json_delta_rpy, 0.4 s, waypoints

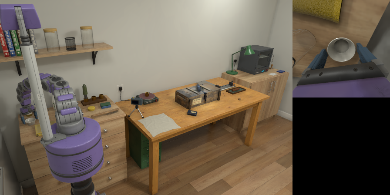R 651 228 147, 0 0 -100, -39 92 0, 94. Base. Camera -1186 173 1089, 78 -46 -43, -51 -86 0

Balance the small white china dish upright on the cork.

{"arm": {"position": {"x": -0.2, "y": 0.3, "z": -15.7}, "rotation": {"roll": 0.4, "pitch": -0.2, "yaw": 0.0}, "grip": 0.78}, "base": {"forward": -0.1, "left": 0.1, "turn_left": 0.0}}
